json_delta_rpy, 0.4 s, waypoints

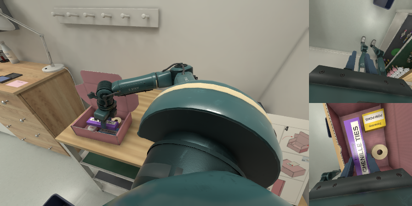R 453 -359 947, 24 4 -97, 17 -99 1, 38. L 438 273 1030, -24 -2 -97, 8 -100 1, 26. Base. Head -66 39. Camera 64 -78 1411, 32 -71 -63, -91 -41 0

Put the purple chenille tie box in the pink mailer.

{"right": {"position": {"x": -0.8, "y": 0.5, "z": -37.2}, "rotation": {"roll": 0.0, "pitch": -0.1, "yaw": 0.0}, "grip": 0.29}, "left": {"position": {"x": -0.2, "y": -0.1, "z": 0.2}}, "base": {"forward": 0.1, "left": 0.0, "turn_left": 0.0}}
